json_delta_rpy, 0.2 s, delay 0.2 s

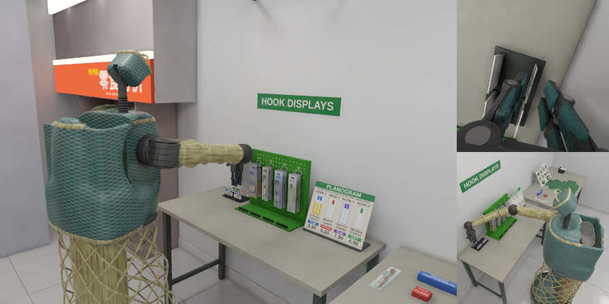R 974 -90 91, 1 0 -100, 96 -28 1, 30. Base. Camera -1028 -1177 798, 85 49 -21, 50 -86 2

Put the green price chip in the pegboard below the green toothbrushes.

{"arm": {"position": {"x": -2.7, "y": -1.4, "z": -15.0}, "grip": 0.13}}
